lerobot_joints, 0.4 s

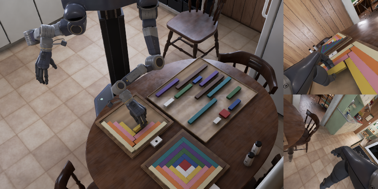R joints 100 75 -55 129 70 -102 43, 332 -401 263, 0 0 -100, 88 -48 0, 96, tips 15 -12 123, 21 106 124, 4 106 125, -13 107 122, -28 104 102. L joints -8 45 -52 62 -23 -87 85, 616 32 38, 30 18 -94, -79 -50 -35, 18, tips 15 -30 124, 24 -63 125, 6 -63 125, -10 -43 56, -22 -42 51. Torso joints 515. Base. Camera 1575 -97 1434, -64 10 -76, 21 98 -5
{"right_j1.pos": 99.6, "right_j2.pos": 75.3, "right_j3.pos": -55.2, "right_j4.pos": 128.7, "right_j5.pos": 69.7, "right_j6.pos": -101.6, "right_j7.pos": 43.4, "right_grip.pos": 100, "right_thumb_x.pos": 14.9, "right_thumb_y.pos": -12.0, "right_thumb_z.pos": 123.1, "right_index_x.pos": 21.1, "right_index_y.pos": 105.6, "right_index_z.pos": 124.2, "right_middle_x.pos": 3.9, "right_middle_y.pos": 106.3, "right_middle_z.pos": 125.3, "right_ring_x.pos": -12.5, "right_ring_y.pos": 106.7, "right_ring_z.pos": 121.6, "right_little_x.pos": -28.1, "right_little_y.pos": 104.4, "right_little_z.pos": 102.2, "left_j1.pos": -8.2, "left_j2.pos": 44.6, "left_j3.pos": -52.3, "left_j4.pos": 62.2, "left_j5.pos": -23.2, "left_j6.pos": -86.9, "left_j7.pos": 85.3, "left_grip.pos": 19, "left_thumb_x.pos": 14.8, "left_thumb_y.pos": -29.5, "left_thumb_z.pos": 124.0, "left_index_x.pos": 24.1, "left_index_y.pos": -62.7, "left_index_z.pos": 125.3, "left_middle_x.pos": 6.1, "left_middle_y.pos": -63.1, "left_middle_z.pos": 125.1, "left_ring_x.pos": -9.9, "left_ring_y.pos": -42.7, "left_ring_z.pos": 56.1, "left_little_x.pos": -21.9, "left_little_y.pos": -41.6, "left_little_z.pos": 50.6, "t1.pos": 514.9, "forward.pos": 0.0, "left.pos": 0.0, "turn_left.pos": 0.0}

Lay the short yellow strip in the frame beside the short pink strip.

{"right_j1.pos": 99.6, "right_j2.pos": 75.3, "right_j3.pos": -55.2, "right_j4.pos": 128.7, "right_j5.pos": 69.7, "right_j6.pos": -101.6, "right_j7.pos": 43.4, "right_grip.pos": 100, "right_thumb_x.pos": 14.9, "right_thumb_y.pos": -12.0, "right_thumb_z.pos": 123.1, "right_index_x.pos": 21.1, "right_index_y.pos": 105.6, "right_index_z.pos": 124.3, "right_middle_x.pos": 3.9, "right_middle_y.pos": 106.3, "right_middle_z.pos": 125.3, "right_ring_x.pos": -12.6, "right_ring_y.pos": 106.7, "right_ring_z.pos": 121.6, "right_little_x.pos": -28.1, "right_little_y.pos": 104.3, "right_little_z.pos": 102.2, "left_j1.pos": -8.6, "left_j2.pos": 44.7, "left_j3.pos": -52.2, "left_j4.pos": 60.8, "left_j5.pos": -23.3, "left_j6.pos": -85.9, "left_j7.pos": 85.9, "left_grip.pos": 25, "left_thumb_x.pos": 15.1, "left_thumb_y.pos": -26.1, "left_thumb_z.pos": 124.3, "left_index_x.pos": 24.5, "left_index_y.pos": -65.7, "left_index_z.pos": 125.5, "left_middle_x.pos": 6.3, "left_middle_y.pos": -66.3, "left_middle_z.pos": 125.3, "left_ring_x.pos": -10.0, "left_ring_y.pos": -42.9, "left_ring_z.pos": 56.1, "left_little_x.pos": -21.2, "left_little_y.pos": -40.8, "left_little_z.pos": 51.0, "t1.pos": 514.9, "forward.pos": 0.0, "left.pos": -0.1, "turn_left.pos": 0.0}
